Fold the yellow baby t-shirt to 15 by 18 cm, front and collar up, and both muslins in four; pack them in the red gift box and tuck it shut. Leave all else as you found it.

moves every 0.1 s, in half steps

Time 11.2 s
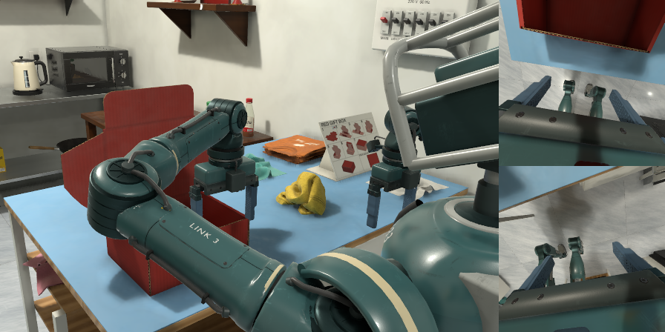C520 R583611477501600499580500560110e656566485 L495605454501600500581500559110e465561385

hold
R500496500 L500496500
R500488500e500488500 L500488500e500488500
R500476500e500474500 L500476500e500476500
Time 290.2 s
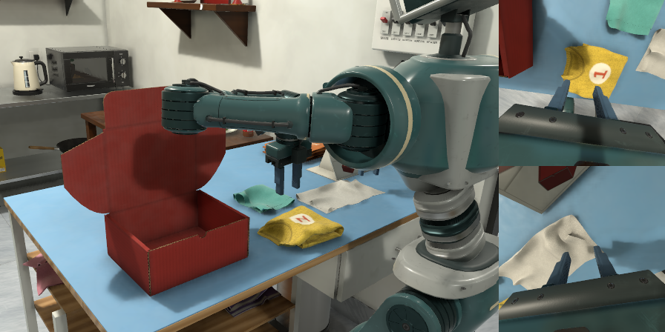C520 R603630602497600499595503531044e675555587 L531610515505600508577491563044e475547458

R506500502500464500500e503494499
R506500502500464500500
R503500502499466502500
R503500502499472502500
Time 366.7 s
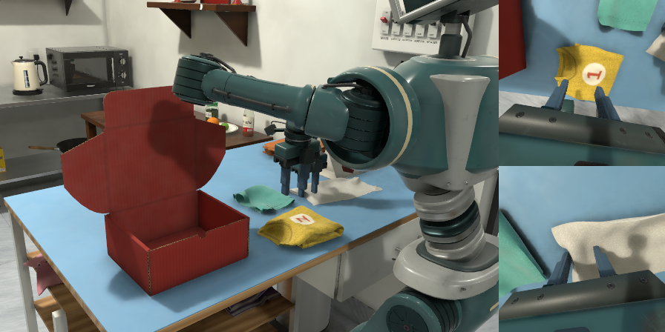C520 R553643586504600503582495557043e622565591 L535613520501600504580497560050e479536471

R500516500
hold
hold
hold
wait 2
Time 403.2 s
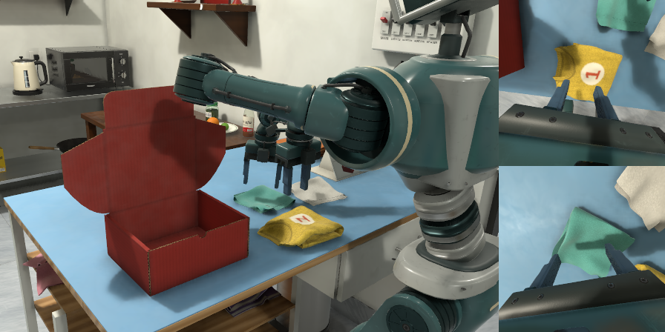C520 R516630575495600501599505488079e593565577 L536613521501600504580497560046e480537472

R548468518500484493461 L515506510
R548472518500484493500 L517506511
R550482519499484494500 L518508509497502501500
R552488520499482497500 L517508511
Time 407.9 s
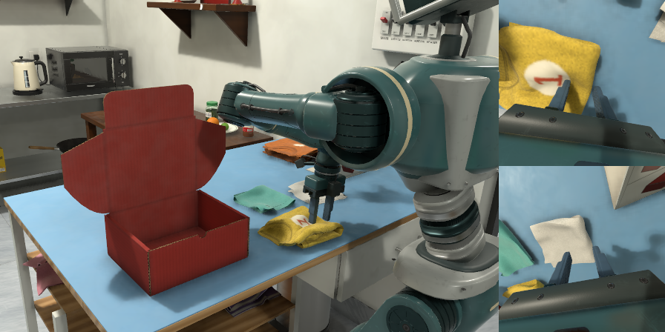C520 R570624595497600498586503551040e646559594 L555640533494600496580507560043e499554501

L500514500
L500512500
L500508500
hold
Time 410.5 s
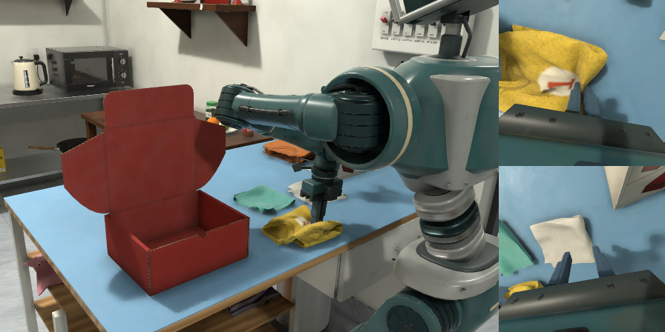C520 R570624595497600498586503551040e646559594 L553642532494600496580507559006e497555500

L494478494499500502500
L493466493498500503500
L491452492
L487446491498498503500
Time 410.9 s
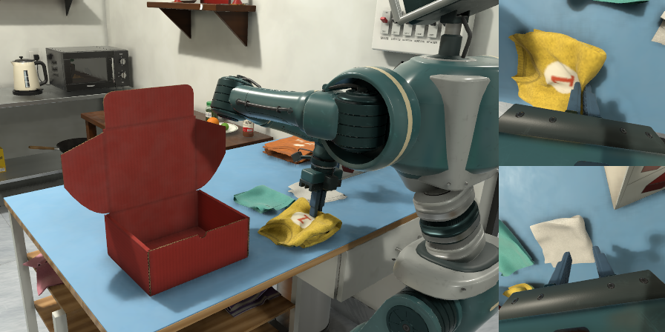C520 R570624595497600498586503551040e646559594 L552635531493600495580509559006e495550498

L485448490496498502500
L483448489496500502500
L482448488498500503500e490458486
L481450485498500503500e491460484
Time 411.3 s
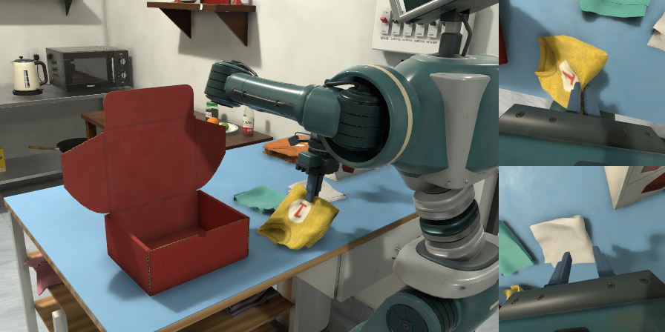C520 R570624596497600498586503551040e646558594 L547621528490599493579512560006e492542495

L478452486498500503500
L478452486496500502500
L477452485496500502500
L478452486498500503500
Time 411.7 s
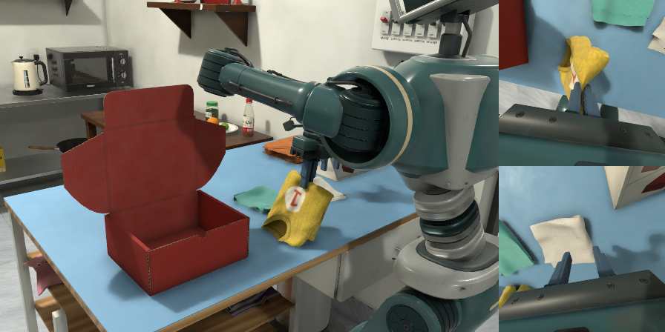C520 R570624595497600498586503551040e646559594 L542611524488599491579514559006e489535489

L478452486498500503500
L479450488
L481450490499498502500
L481450490
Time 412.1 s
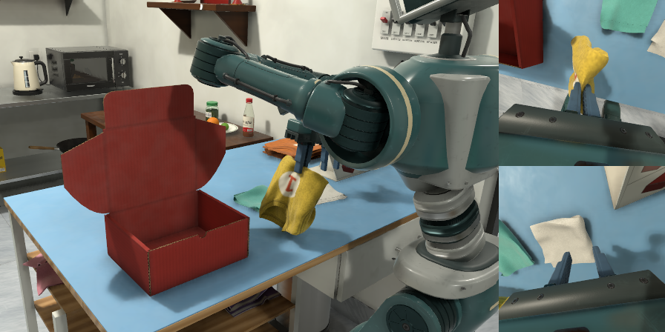C520 R570624595497600498586503551040e646559594 L538600522487599491579516560006e486529483

L481450490
L479448491
L479448491499498502500e497470472
L478452493e499470473
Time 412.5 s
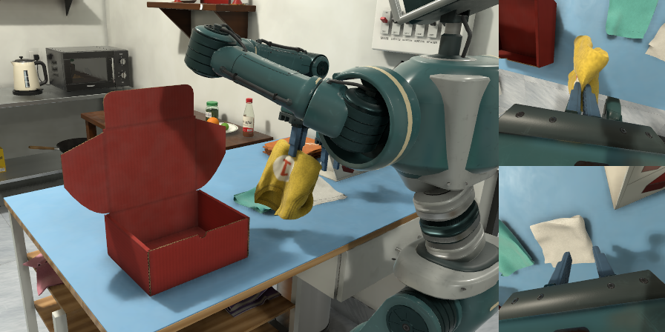C520 R570624595497600498586503551040e646559594 L534590520487599490578516560006e485523476

L477452492
L473452490499498502500
L473454490
L471456490
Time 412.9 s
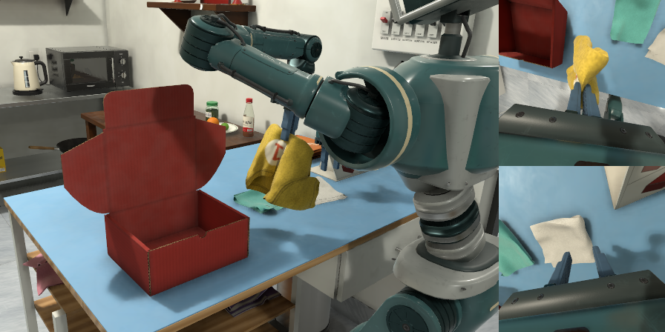C520 R570624595497600498586503551040e646559594 L528579518486599490578517561006e484519469

L468458491500498500500
L474466492
L482476495499498502500
L491488496
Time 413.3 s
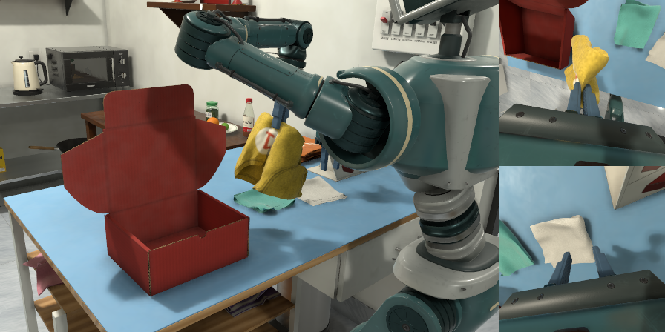C520 R570624595497600498586503551040e646559594 L522571516486598489577518562006e482517463

hold
hold
hold
hold
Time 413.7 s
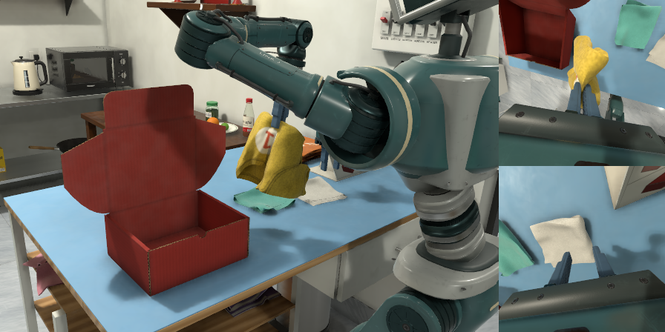C520 R570624595497600498586503551040e646559594 L522571516486598489577518562006e482517463

hold
hold
hold
hold
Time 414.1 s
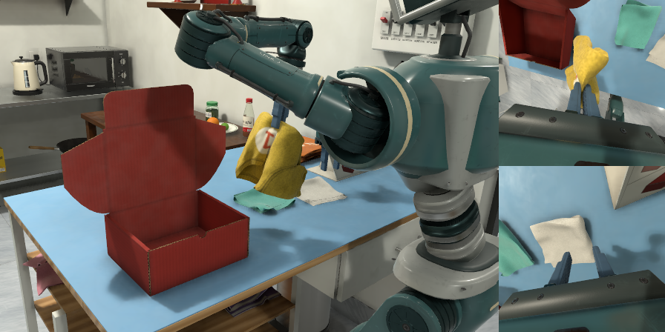C520 R570624595497600498586503551040e646559594 L522571516486598489577518562006e482517463

hold
hold
hold
hold
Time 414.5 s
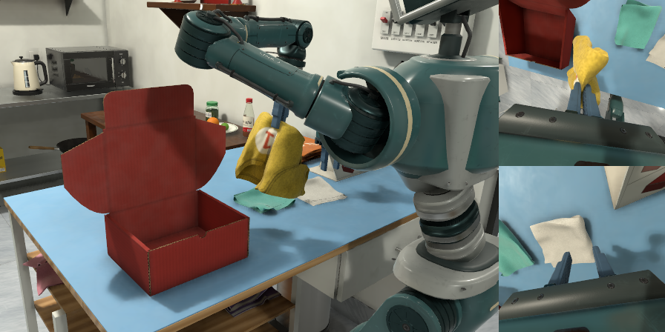C520 R570624595497600498586503551040e646559594 L522571516486598489577518562006e482517463

hold
hold
hold
hold
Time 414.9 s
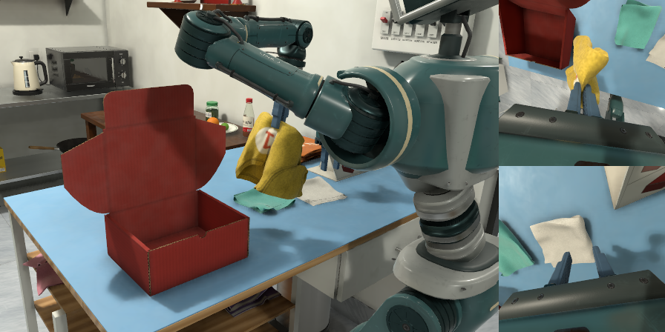C520 R570624595497600498586503551040e646559594 L522571516486598489577518562006e482517463

hold
hold
hold
hold
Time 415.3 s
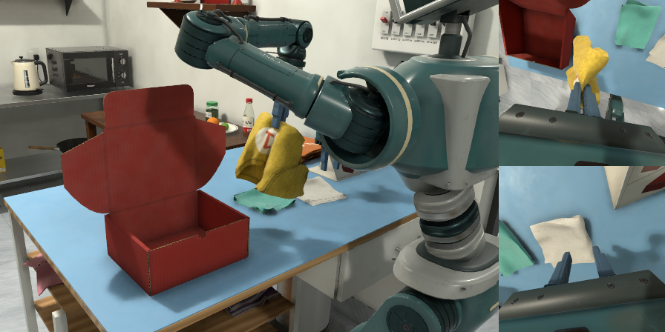C520 R570624595497600498586503551040e646559594 L522571516486598489577518562006e482517463

hold
hold
hold
L489496498
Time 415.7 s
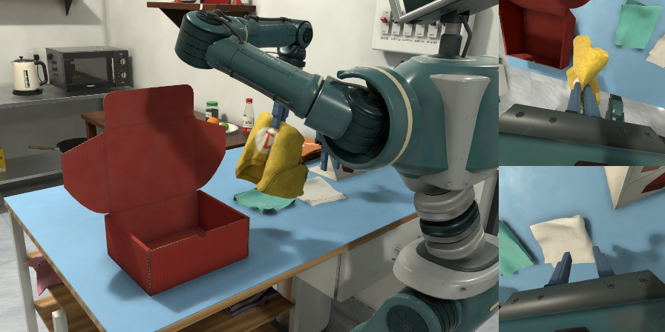C520 R570624595497600498586503551040e646559594 L522571516486598489577518562006e482517463

L477494495
L464490488
L455488485
L451488484
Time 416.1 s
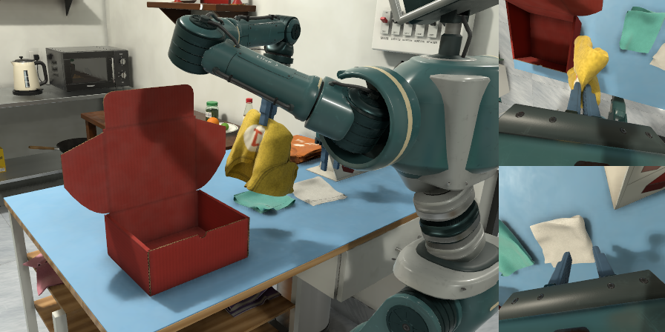C520 R570624595497600498586503551040e646559594 L515569514486598489577518562006e480519457

L451490484500500500500
L452494482
L452498482
L452500482e495508461
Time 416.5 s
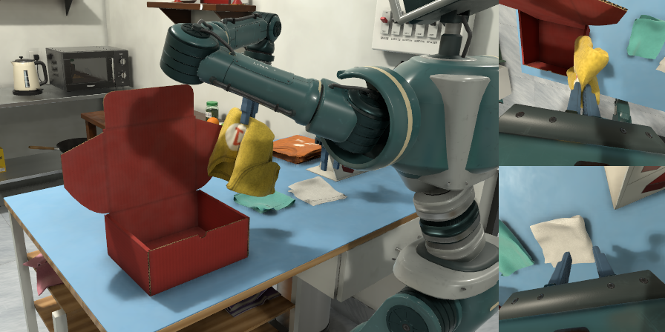C520 R570624595497600498586503551040e646559594 L504568510486599490577517562006e478522448

L451500480
L451500480499498502500
L451502480
L452502478
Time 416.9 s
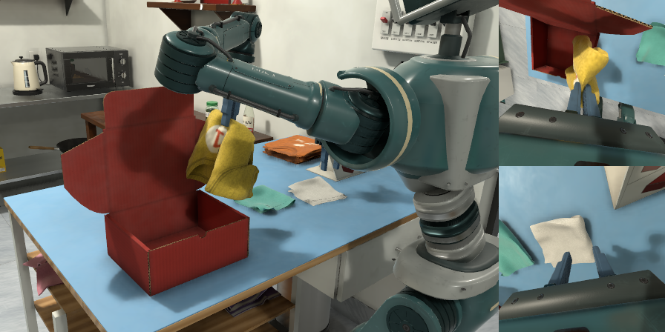C520 R570624595497600498586503551040e646559594 L493568506486598489576518562006e477524441

L452500478
L455500477499498502500
L456502476
L456504473498500503500
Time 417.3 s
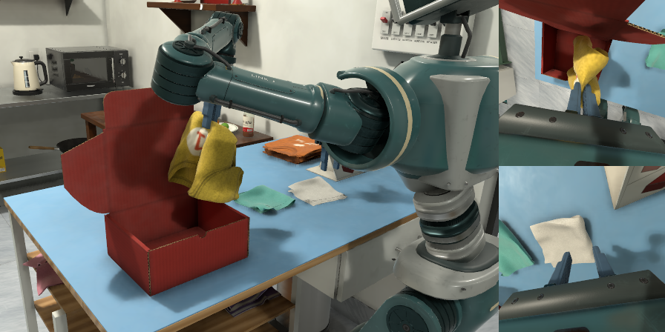C520 R570624595497600498586503551040e646559594 L481568500485598488576519563006e477528434

L457506471
L457510471498500503500
L457514471e504510469
L457518471498500503500e505510467
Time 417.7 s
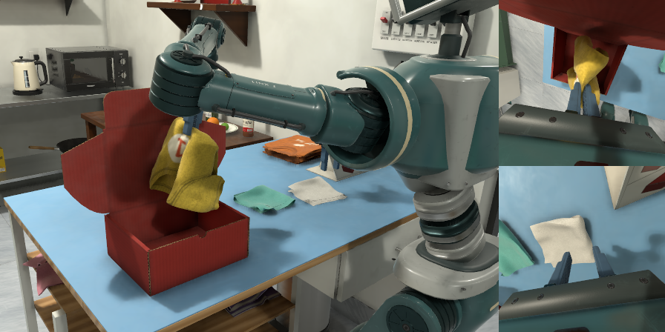C520 R570624595497600498586503551040e646559594 L471571494483598487575521562006e478531427

L459520471
L461524472498498503500
L462524475
L464526474498500503500
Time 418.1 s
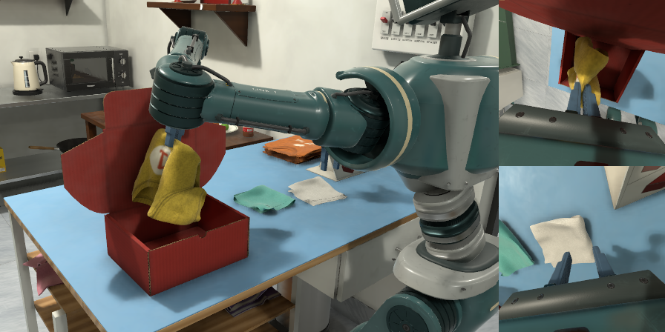C520 R570624595497600498586503551040e646559594 L463576488482597486575523562006e479534421

L466528475497500505500
L469534477497500505500
L471538478498500503500
L473540480498500503500
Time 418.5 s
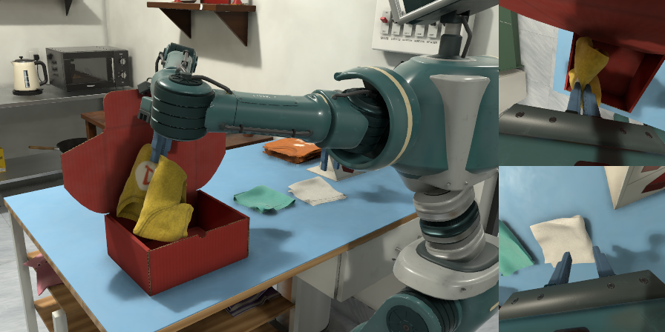C520 R570624595497600498586503551040e646559594 L455584482479596484574527562006e479538417

L476544482497500505500
L482546488497500505500
L487546491498500503500
L493538493
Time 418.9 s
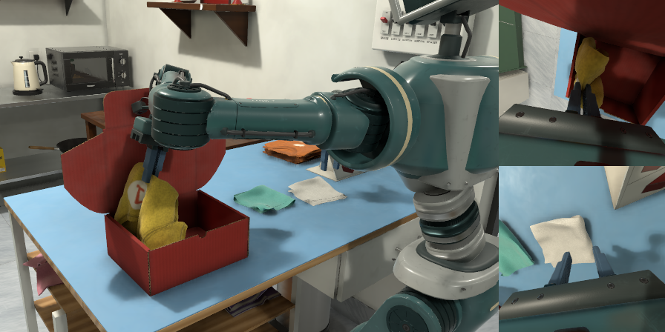C520 R570624595497600498586503551040e646559594 L452594480476595482573530561006e480541416

L496528495499500502500
L498514499
hold
hold
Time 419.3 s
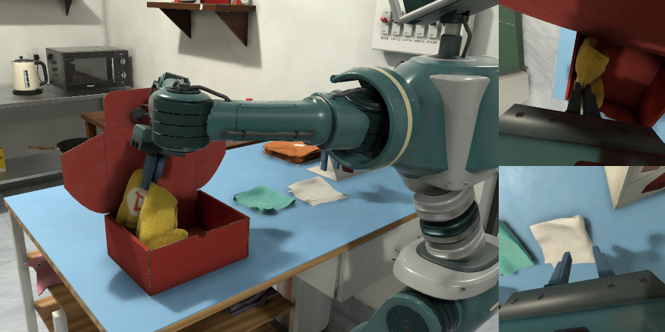C520 R570624595497600498586503551040e646559594 L451597479476595481573531561006e480542415

hold
hold
hold
hold
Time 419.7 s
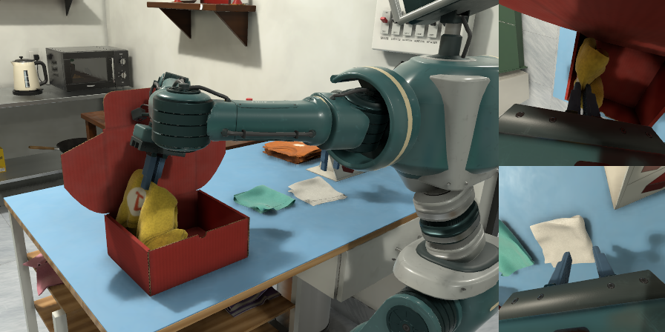C520 R570624595497600498586503551040e646559594 L451597479476595481573531561006e480542415

hold
hold
hold
hold
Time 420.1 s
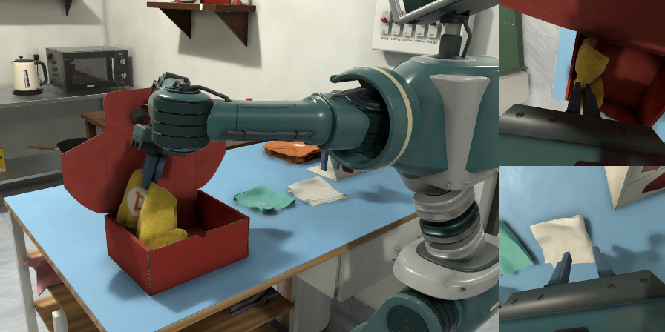C520 R570624595497600498586503551040e646559594 L451597479476595481573531561006e480542415

hold
hold
hold
hold
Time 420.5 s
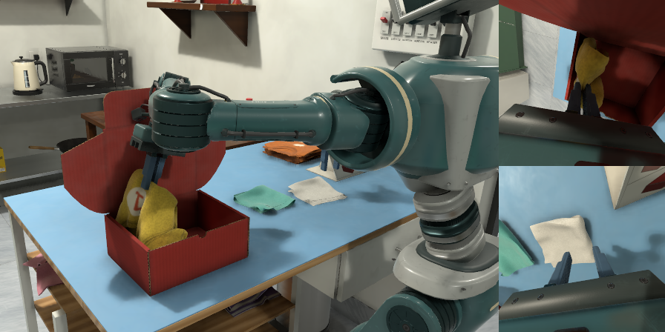C520 R570624595497600498586503551040e646559594 L451597479476595481573531561006e480542415

hold
hold
hold
hold
